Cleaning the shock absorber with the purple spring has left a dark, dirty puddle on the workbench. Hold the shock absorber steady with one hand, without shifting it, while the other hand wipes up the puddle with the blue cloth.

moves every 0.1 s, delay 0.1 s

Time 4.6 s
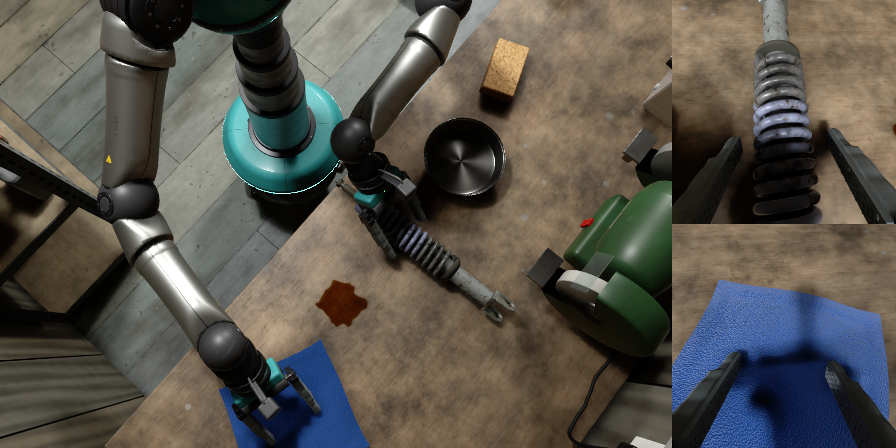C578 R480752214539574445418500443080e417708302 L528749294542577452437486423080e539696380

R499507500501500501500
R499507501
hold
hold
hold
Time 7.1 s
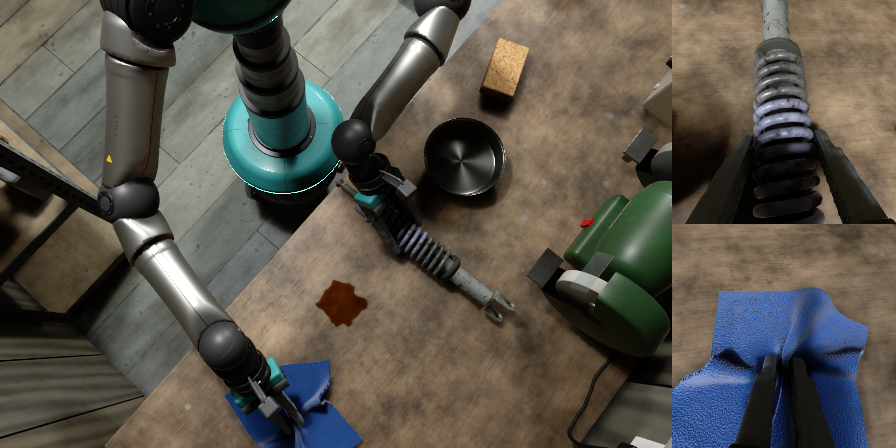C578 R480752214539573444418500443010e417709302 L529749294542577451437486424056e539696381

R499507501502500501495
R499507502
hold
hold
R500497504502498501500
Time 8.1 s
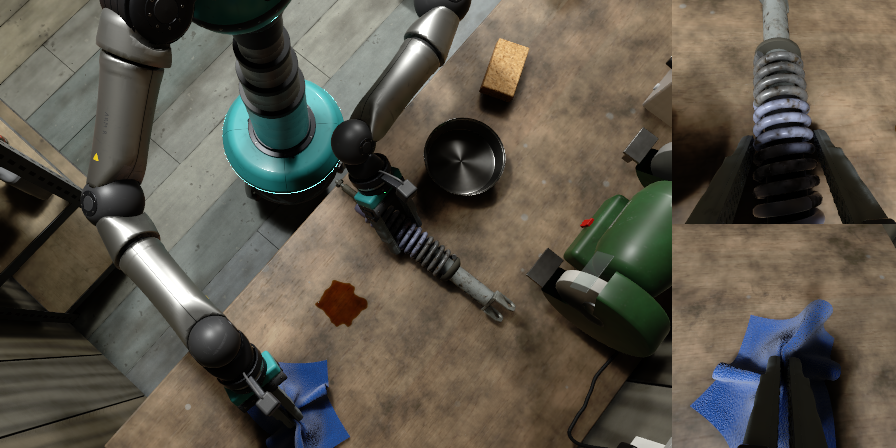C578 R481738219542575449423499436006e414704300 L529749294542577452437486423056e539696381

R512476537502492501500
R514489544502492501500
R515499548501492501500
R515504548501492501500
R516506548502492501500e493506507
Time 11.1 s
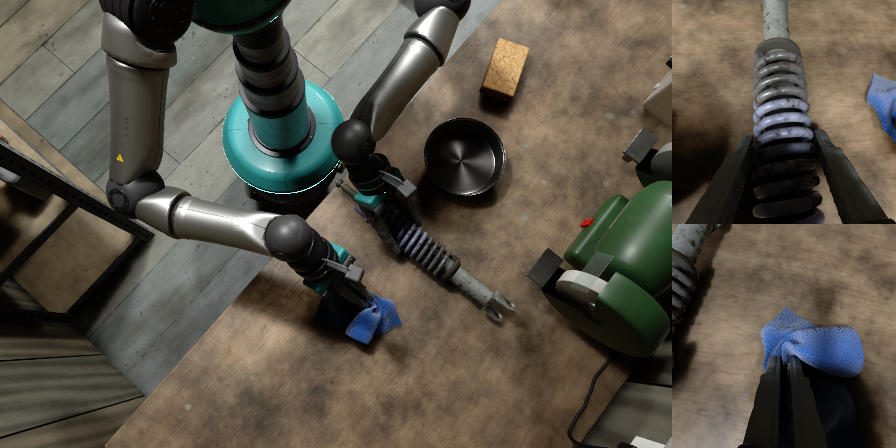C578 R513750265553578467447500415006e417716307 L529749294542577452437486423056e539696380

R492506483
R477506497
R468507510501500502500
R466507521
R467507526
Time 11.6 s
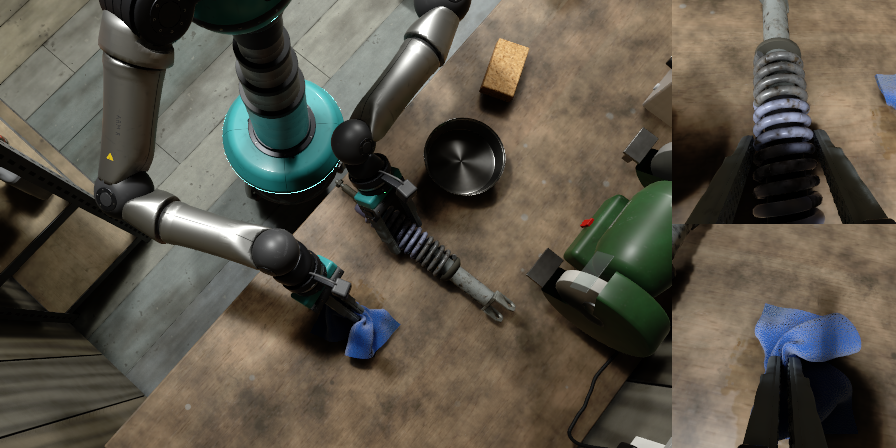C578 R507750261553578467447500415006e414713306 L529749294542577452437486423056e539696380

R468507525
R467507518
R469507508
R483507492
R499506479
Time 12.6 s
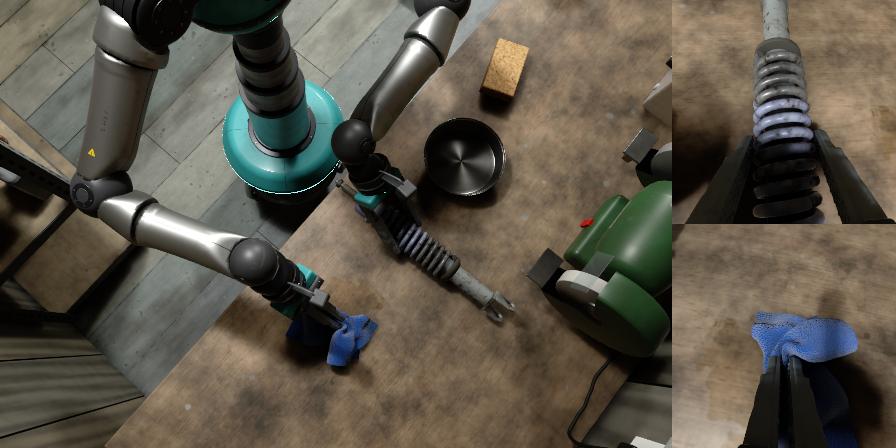C578 R501750256552579467447500415006e407709306 L529749294542577452437486423056e539696380

R521504482
R508494486500503501500
R497481487500506500500
R489469483499508499500
R485464480499509498500
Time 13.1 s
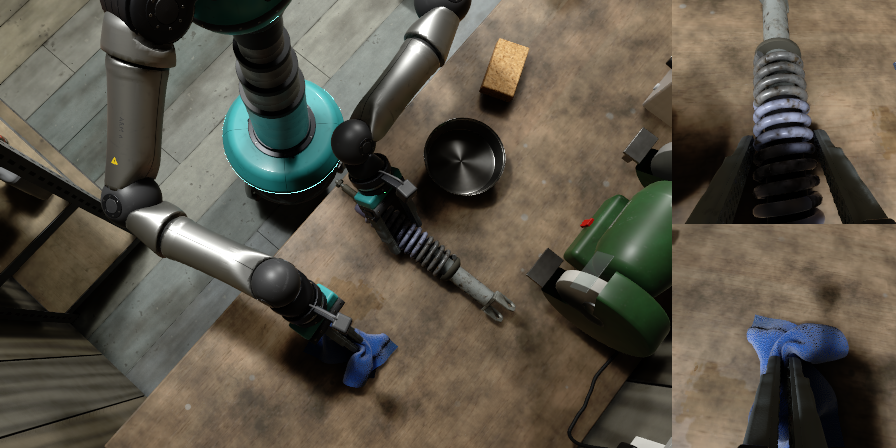C578 R506745247550579464442500419006e418710302 L529749294542577452437486423056e539696380

R480468475499510498500
R476477470499510499500
R473484466498510499500
R472490464498510499500e497494498
R472494464499510499500
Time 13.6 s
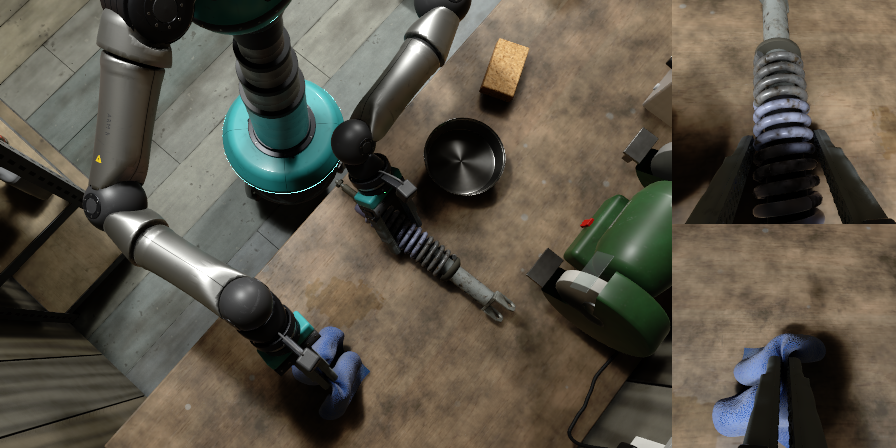C578 R494732232545576454428499430006e415703299 L529749294542577452437486423056e539696380

R472495464499510498500
R474496468498509499500
R479497475498507499500
R488498486499505499500
R496499495
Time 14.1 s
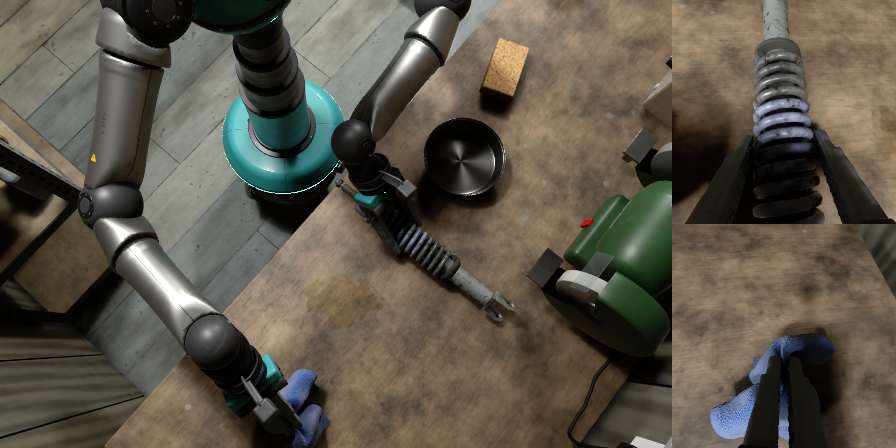C578 R481730215539575446419500442006e414700298 L529749294542577452437486423056e539696381

R500500499
hold
hold
hold
hold
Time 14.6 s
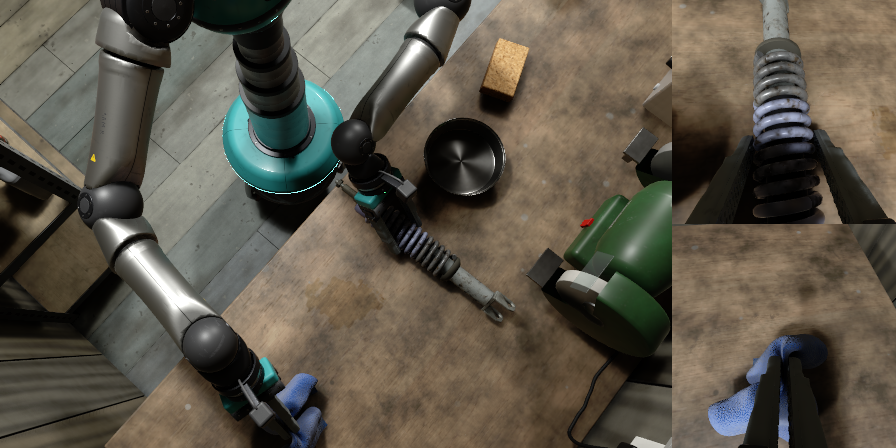C578 R480730215538574445418500443006e414700298 L529749294542577452437486423056e539696380

hold
hold
hold
hold
hold
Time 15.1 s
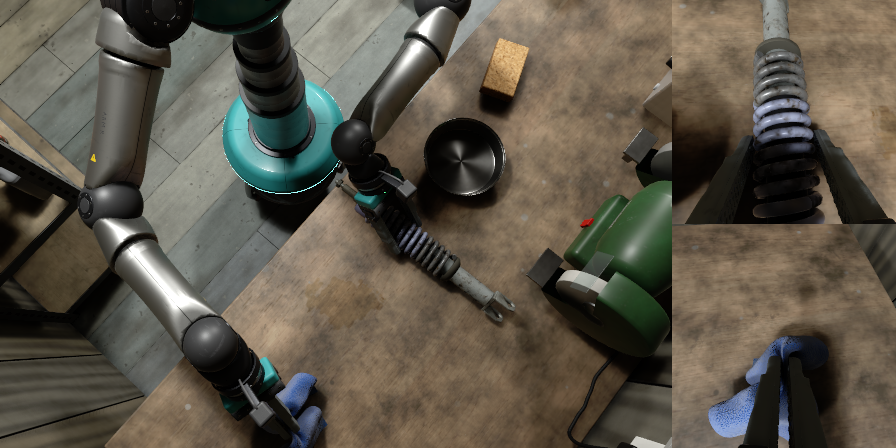C578 R481730215538574445418500443006e414700298 L529749294542577452437486423056e539696380

hold
hold
hold
hold
hold
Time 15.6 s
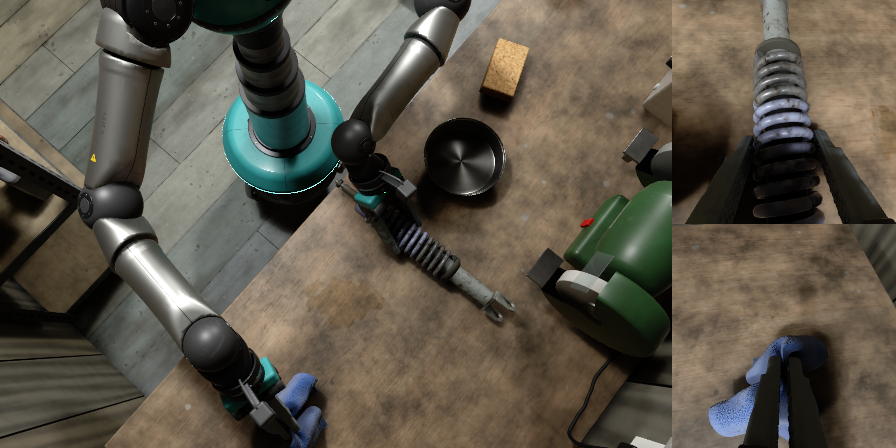C578 R481730215538574445418500443006e414700298 L529749294542577452437486423056e539696380

hold
hold
hold
hold
hold
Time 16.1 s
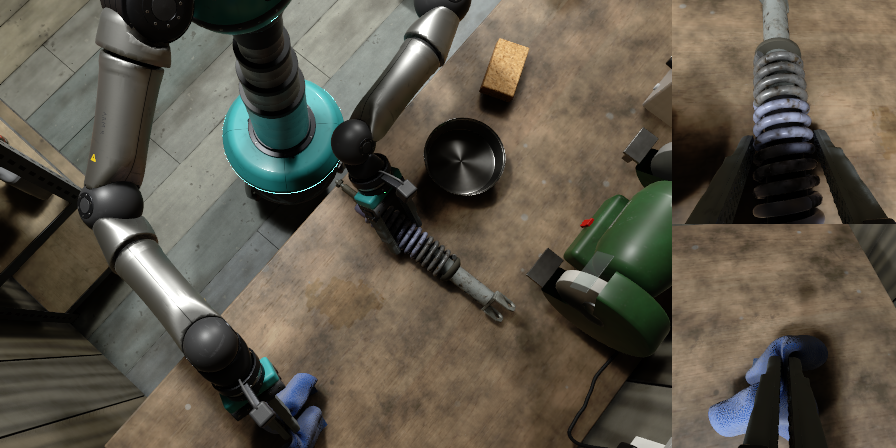C578 R481730215538574445418500443006e414700298 L529749294542577452437486423056e539696380

hold
R499514498
R498528497
R499537498
R499538499
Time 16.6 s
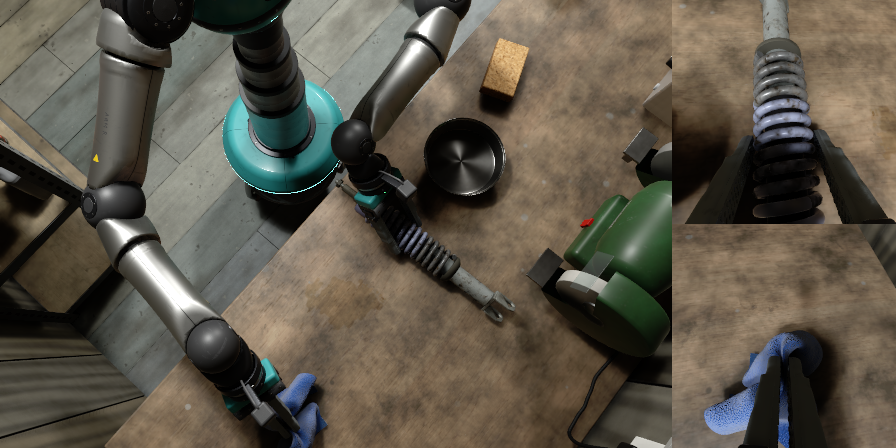C578 R480737214538574445418500443006e415702298 L529749294542577452437486423056e539696380

R500532500
R500521500
R500511500
hold
hold
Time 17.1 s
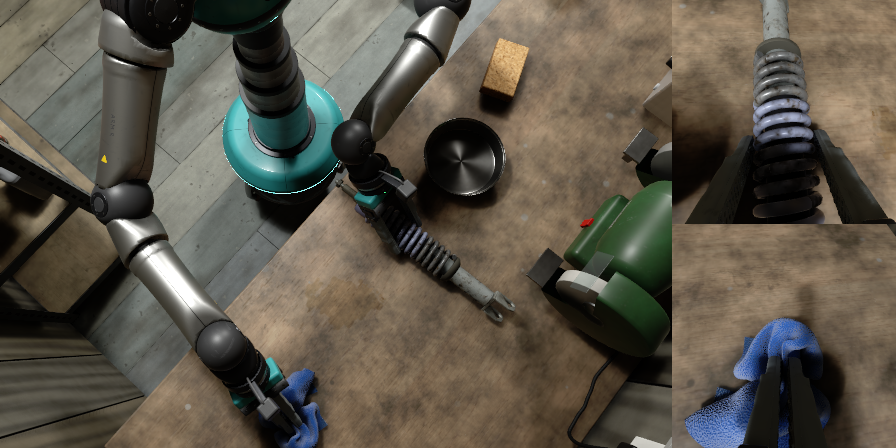C578 R480749214539574445418500443006e416706301 L529749294542577452437486423056e539696380

R499502500501500501540 L500500499500500500524
R499502500501500501540
R499502499500500500540
R500501500500500500540
R500500500500500500540
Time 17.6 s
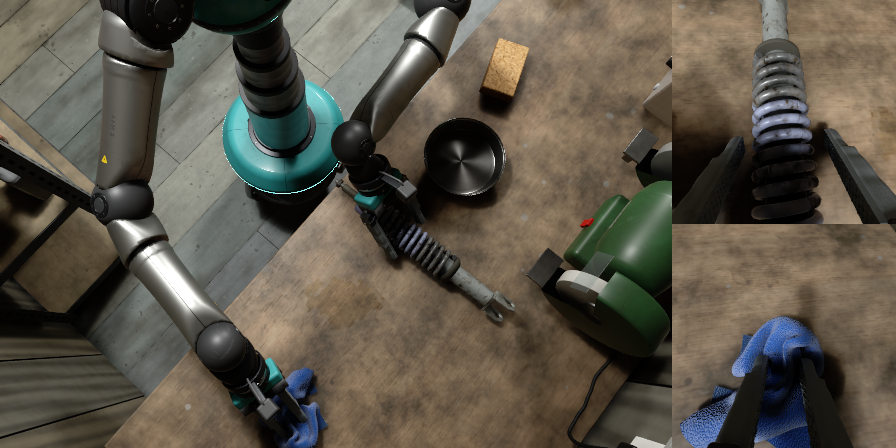C578 R480750214539574445418500442033e416706301 L529749294542577452437486423079e539696380

R500499500500500500540
R500500500500500500533
hold
hold
hold
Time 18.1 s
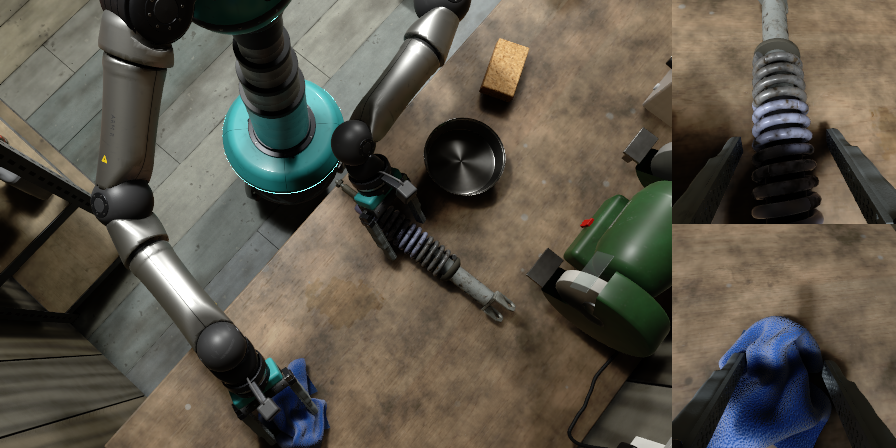C578 R480750214538574445418500442074e416706301 L529749294542577452437486423080e539696380

R500499500 L500500501
R498490503 L497491504
R496479506 L493479508
R493468510 L490466511
R491462513e482488500 L489458513
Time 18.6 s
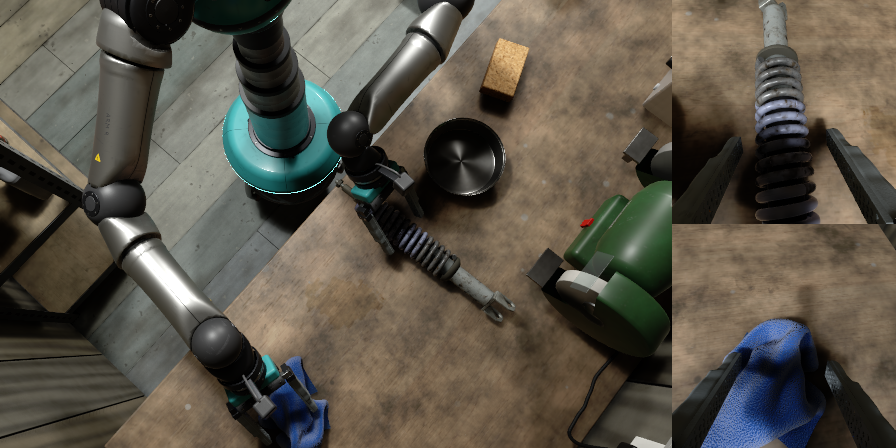C578 R479744216538574445418500443080e414705301 L526743296542577451437486424080e540695381

R491457514 L488454514
R491457514 L489453513e506474496
R492463512 L491459511e506469496
R494470509 L492467508e504474497
R496482506 L495481505e501486498
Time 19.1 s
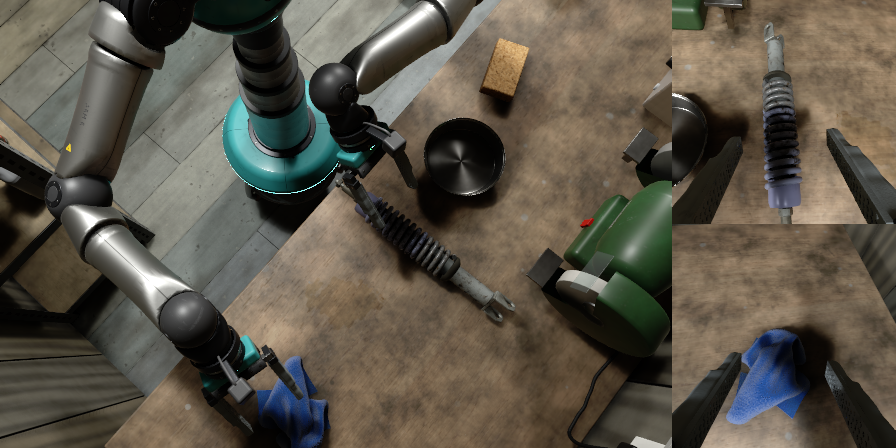C578 R474724222538574445418500443080e404696300 L521722302542577451437486424080e544682380

L498494502
R500500500
hold
hold
L500500500500501500500
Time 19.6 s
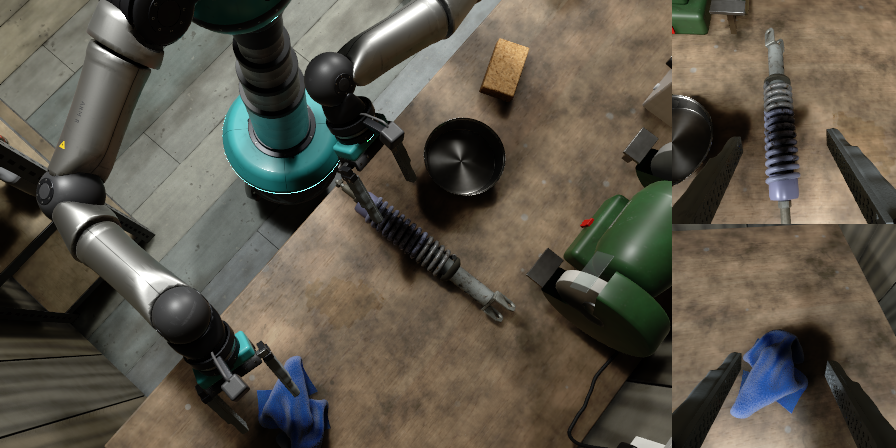C578 R473719224538574445418500443080e402694300 L520717304542577452437486423080e544679379

hold
hold
hold
hold
hold
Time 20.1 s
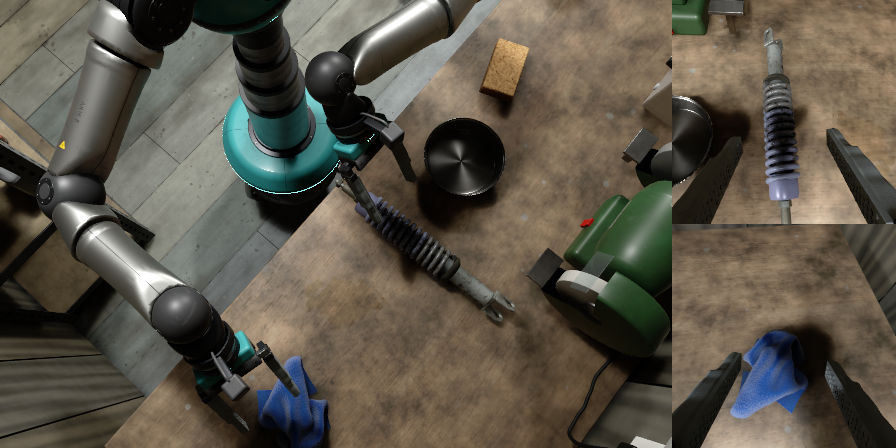C578 R473719224538574445418500443080e402694300 L520717304542577451437486424080e544679379

hold
hold
hold
hold
hold
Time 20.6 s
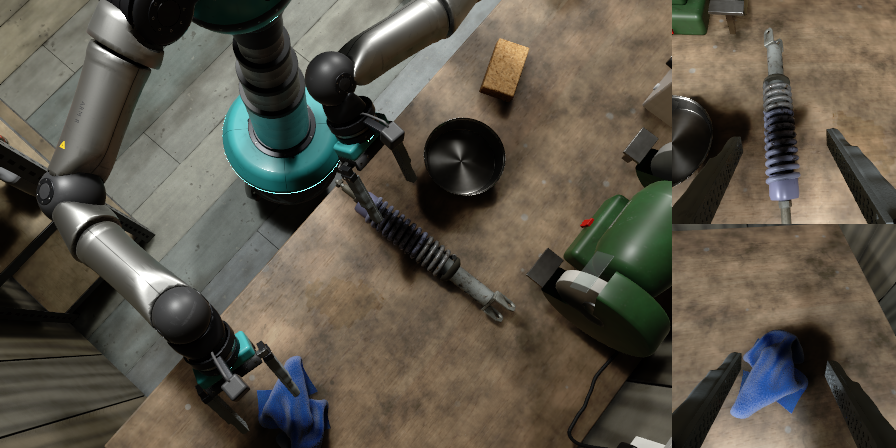C578 R473719224538574445418500443080e402694300 L520717304542577451437486424080e544679379

hold
hold
hold
hold
hold
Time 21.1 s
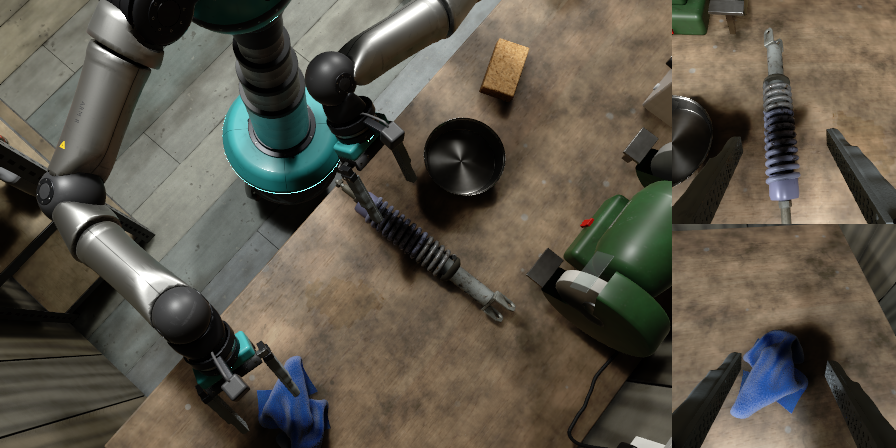C578 R473719224538574445418500443080e402694300 L520717304542577451437486424080e544679379

done
